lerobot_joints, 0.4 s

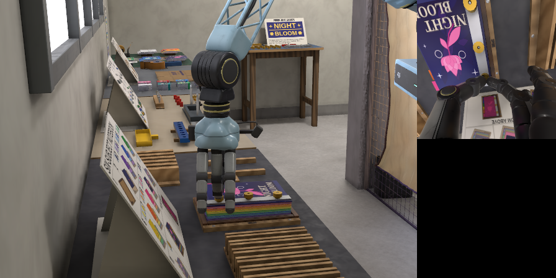R joints -19 54 21 91 -26 40 -39, 672 407 89, 0 0 -100, -3 100 0, 0, tips 0 -13 173, 30 95 176, 0 10 175, -30 95 176. Torso joints 588. Camera 561 1594 526, 11 -96 -26, -99 -10 -2
{"j1.pos": -19.2, "j2.pos": 53.8, "j3.pos": 21.1, "j4.pos": 90.6, "j5.pos": -26.2, "j6.pos": 40.4, "j7.pos": -39.1, "grip.pos": 0, "thumb_x.pos": 0.0, "thumb_y.pos": -12.6, "thumb_z.pos": 173.1, "index_x.pos": 30.3, "index_y.pos": 95.1, "index_z.pos": 176.3, "middle_x.pos": 0.0, "middle_y.pos": 9.8, "middle_z.pos": 175.1, "ring_x.pos": -30.3, "ring_y.pos": 95.2, "ring_z.pos": 176.5, "t1.pos": 588.0}

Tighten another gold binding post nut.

{"j1.pos": -27.0, "j2.pos": 52.4, "j3.pos": 9.3, "j4.pos": 90.9, "j5.pos": -11.6, "j6.pos": 38.0, "j7.pos": 0.1, "grip.pos": 0, "thumb_x.pos": 0.0, "thumb_y.pos": 1.7, "thumb_z.pos": 166.1, "index_x.pos": 30.3, "index_y.pos": 94.7, "index_z.pos": 176.5, "middle_x.pos": 0.0, "middle_y.pos": -14.6, "middle_z.pos": 161.9, "ring_x.pos": -30.3, "ring_y.pos": 95.1, "ring_z.pos": 176.6, "t1.pos": 587.7}
